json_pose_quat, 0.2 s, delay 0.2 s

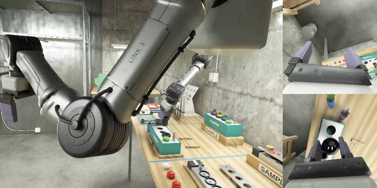R 267 -349 1043, 36 -20 -91, -48 -88 0, 49. L 495 294 1194, 8 -7 -99, 10 -99 7, 94. Base. Camera -4 612 1345, 40 -90 -18, -91 -41 4
{"right": {"position": [0.267, -0.349, 1.043], "rotation": [0.053, 0.948, -0.240, 0.203], "gripper": 0.049}, "left": {"position": [0.495, 0.294, 1.194], "rotation": [0.035, 0.997, 0.051, 0.040], "gripper": 0.094}, "base": [0.000, 0.000, 0.000]}

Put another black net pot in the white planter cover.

{"right": {"position": [0.268, -0.325, 1.031], "rotation": [0.049, 0.952, -0.221, 0.205], "gripper": 0.045}}
